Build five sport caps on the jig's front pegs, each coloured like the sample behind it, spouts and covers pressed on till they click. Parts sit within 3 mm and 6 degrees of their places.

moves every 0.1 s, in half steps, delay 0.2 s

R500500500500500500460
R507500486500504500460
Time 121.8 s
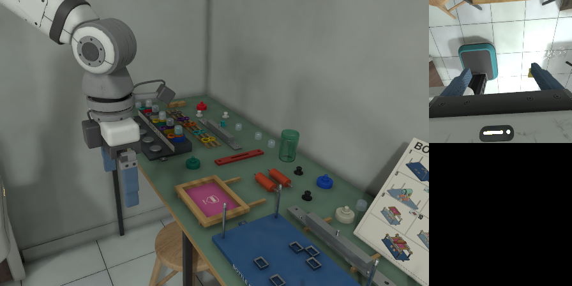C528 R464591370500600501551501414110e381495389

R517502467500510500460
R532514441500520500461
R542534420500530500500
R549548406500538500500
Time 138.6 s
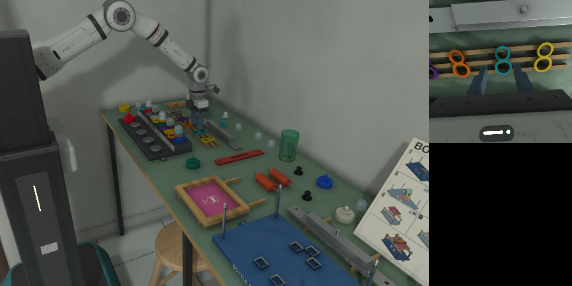C528 R488658580500600500550500413048e422543545

R499526498
R500520500
R500514500
hold
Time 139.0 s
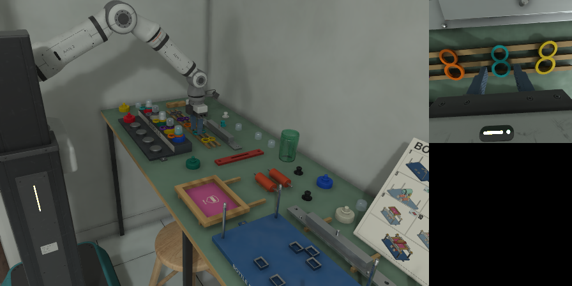C528 R487663580500600500550500413048e423545546

hold
R498500501500500500483
hold
R500500500
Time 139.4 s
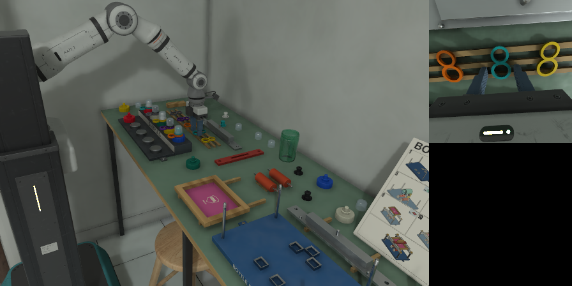C528 R487664580500600500550500413048e424546546

hold
hold
hold
hold
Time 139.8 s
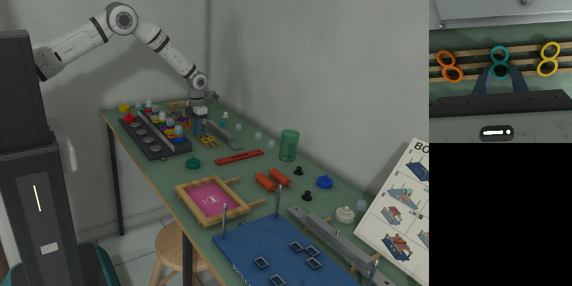C528 R487664579500600500550500413035e424546546

hold
R498472501500488500500
R493442504500474500500
R472414511500448500500
R447408519500426500500
R430416526500412500500
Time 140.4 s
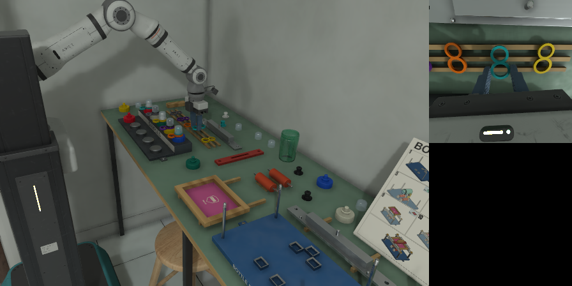C528 R485654580500600500565500424035e420539545

R420434526498408501500
R417450529498406501500
R418460530498406501500
R418468530498406501500
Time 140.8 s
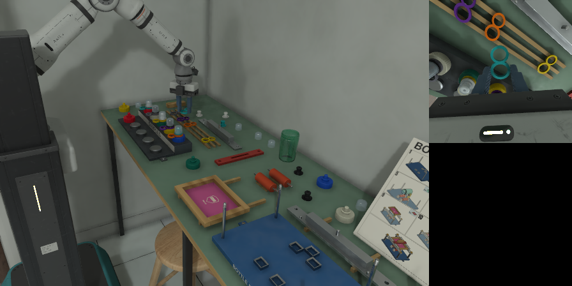C528 R470640586500600500597500478035e407525545

R420476529498406501500
R420480529500406500500
R417484529500408500500
R417490529500408500500
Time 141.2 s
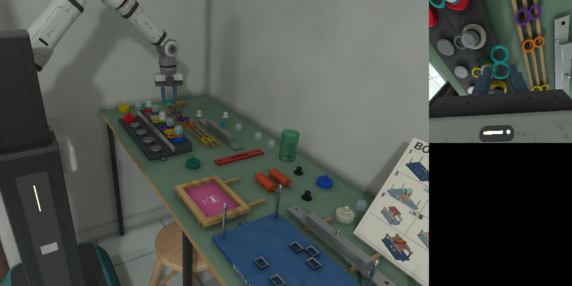C528 R453634592500600500591500542035e397517546

R417494532498406501500
R414500532498406501500
R411504531500406503500
R409514533501406502500
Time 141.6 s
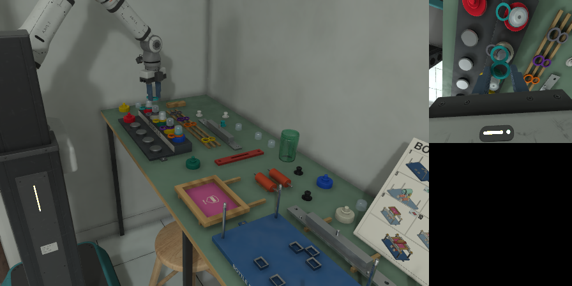C528 R436633599501600499546500589035e387513548

R409526533501406502500
R412546533500410500500
R420562529500414500500
R445566518500432500500
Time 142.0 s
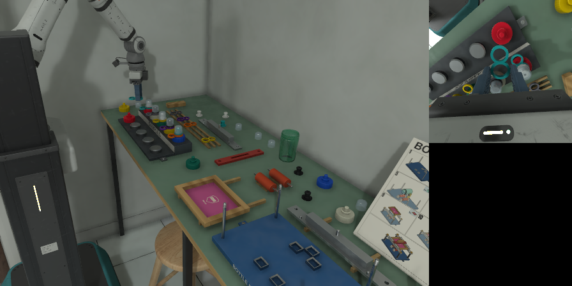C528 R418638606500600500482500598035e380512553

R471558509500454500500
R491534502501478502500
R498514501
hold
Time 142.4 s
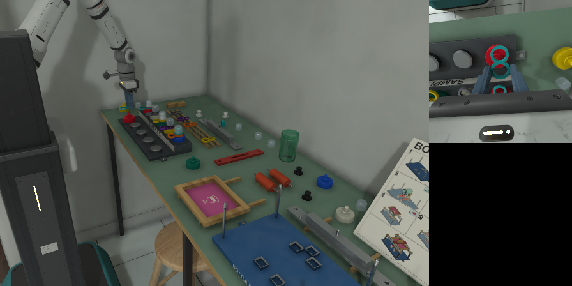C528 R410650609500600500449500586035e380517560

R502498499500500500500
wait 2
R499502496
R498504491
R498512489500498500500
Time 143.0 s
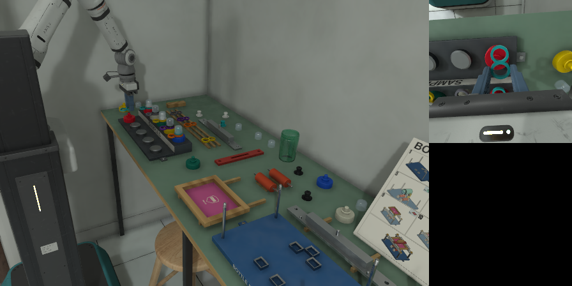C528 R410650609500600500448500586035e380517560

R498520489
R498526491
R499526496
R500522500
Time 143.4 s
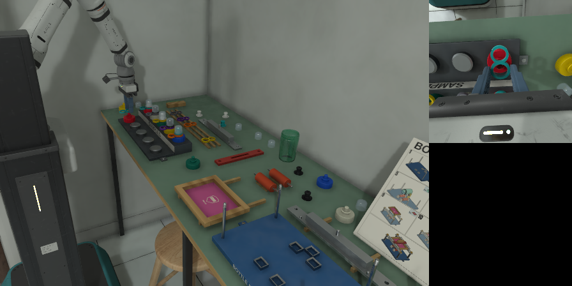C528 R410653606500600500448500585035e381518561

R501518502
R500512500
R500508500
hold
